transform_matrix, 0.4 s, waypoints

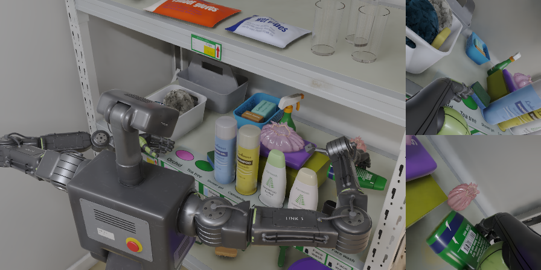R 545 -488 108, 10 -25 -96, 99 -10 13, 65, tips 17 11 125, 20 91 127, 4 90 125, -12 88 122, -28 91 109. L 413 140 110, -4 -99 -17, -98 0 22, 96, tips 15 9 124, 21 -102 125, 4 -102 125, -12 -103 122, -28 -102 103. Base. Camera -665 -522 1065, 74 35 -58, 42 -91 -1
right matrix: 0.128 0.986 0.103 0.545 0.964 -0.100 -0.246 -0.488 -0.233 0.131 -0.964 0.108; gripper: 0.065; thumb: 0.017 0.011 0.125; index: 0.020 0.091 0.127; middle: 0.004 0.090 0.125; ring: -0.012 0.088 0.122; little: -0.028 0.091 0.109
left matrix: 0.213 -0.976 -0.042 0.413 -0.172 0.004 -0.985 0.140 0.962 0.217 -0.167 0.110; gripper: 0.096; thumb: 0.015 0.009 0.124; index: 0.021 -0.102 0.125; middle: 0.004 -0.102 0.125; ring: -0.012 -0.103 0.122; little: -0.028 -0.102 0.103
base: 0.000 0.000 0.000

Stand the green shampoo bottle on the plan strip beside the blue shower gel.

right matrix: 0.011 0.927 0.375 0.569 0.877 0.172 -0.449 -0.444 -0.481 0.334 -0.811 0.188; gripper: 0.050; thumb: 0.015 0.054 0.113; index: 0.020 0.075 0.128; middle: 0.004 0.070 0.122; ring: -0.012 0.083 0.122; little: -0.028 0.092 0.108
left matrix: 0.213 -0.976 -0.036 0.413 -0.168 0.000 -0.986 0.141 0.963 0.216 -0.164 0.110
base: 0.001 0.000 -0.001
